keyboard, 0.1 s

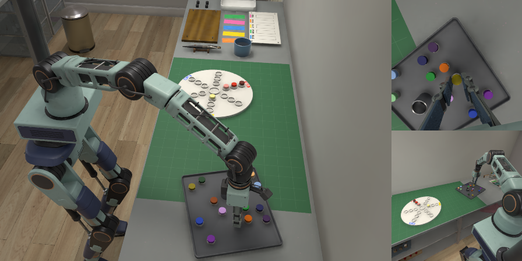R 137 992 638, 5 100 -1, -20 0 -98, 24. Base. Camera 1867, 0 69 72, 100 0 0

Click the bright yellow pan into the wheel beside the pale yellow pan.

> a1 r10 w15 q1 x10
